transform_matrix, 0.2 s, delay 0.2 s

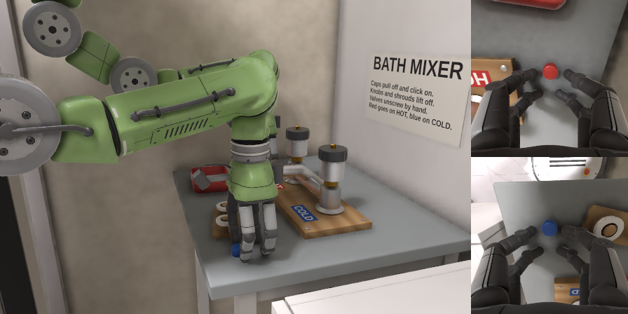R 335 -120 16, 0 0 -100, 0 100 0, 37, tips 19 -26 147, 18 26 146, -18 18 146, -18 -18 146. L 474 241 15, 0 0 -100, -1 100 0, 37, tips 19 28 146, 18 -26 146, -18 -17 147, -18 17 147. Base. Camera 178 -641 341, 24 92 -30, 97 -25 -2
right matrix: -1.000 -0.005 -0.002 0.335 -0.005 1.000 0.000 -0.120 0.002 0.000 -1.000 0.016; gripper: 0.037; thumb: 0.019 -0.026 0.147; index: 0.018 0.026 0.146; middle: -0.018 0.018 0.146; ring: -0.018 -0.018 0.146
left matrix: -1.000 -0.006 -0.002 0.474 -0.006 1.000 0.000 0.241 0.002 0.000 -1.000 0.015; gripper: 0.037; thumb: 0.019 0.028 0.146; index: 0.018 -0.026 0.146; middle: -0.018 -0.017 0.147; ring: -0.018 0.017 0.147
base: 0.000 0.000 0.000

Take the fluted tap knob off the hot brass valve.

right matrix: -1.000 -0.006 -0.001 0.335 -0.006 1.000 -0.001 -0.120 0.001 -0.001 -1.000 0.016; gripper: 0.053; thumb: 0.019 -0.034 0.147; index: 0.018 0.034 0.147; middle: -0.018 0.033 0.146; ring: -0.018 -0.033 0.146
left matrix: -1.000 -0.006 -0.003 0.474 -0.006 1.000 -0.001 0.241 0.003 0.000 -1.000 0.015; gripper: 0.052; thumb: 0.019 0.034 0.147; index: 0.018 -0.034 0.147; middle: -0.018 -0.033 0.147; ring: -0.018 0.034 0.147
